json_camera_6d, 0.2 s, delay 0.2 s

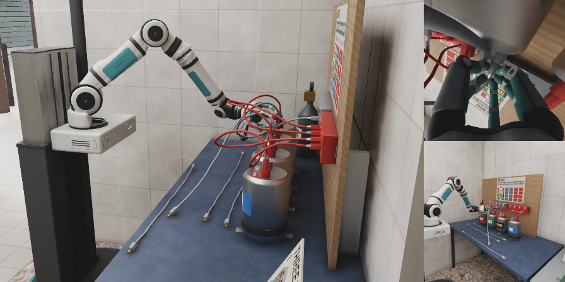R 247 -78 1543, 79 24 -56, 54 -69 47, 16, tips 0 -26 145, 14 -1 148, 3 6 146, -10 11 145, -21 -8 146. Base. Camera 635, 0 -96 -29
{"arm": {"position": [0.247, -0.078, 1.543], "rotation": [0.277, 0.681, 0.678, 0.544, -0.693, 0.473], "gripper": 0.016, "thumb": [0.000, -0.026, 0.145], "index": [0.014, -0.001, 0.148], "middle": [0.003, 0.006, 0.146], "ring": [-0.010, 0.011, 0.145], "little": [-0.021, -0.008, 0.146]}, "base": [0.000, 0.000, 0.000]}

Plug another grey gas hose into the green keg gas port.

{"arm": {"position": [0.247, -0.077, 1.545], "rotation": [0.276, 0.680, 0.679, 0.543, -0.694, 0.474], "gripper": 0.047, "thumb": [0.000, -0.032, 0.147], "index": [0.033, -0.012, 0.145], "middle": [0.018, 0.025, 0.146], "ring": [-0.019, 0.026, 0.147], "little": [-0.030, -0.009, 0.146]}, "base": [0.000, 0.000, 0.000]}
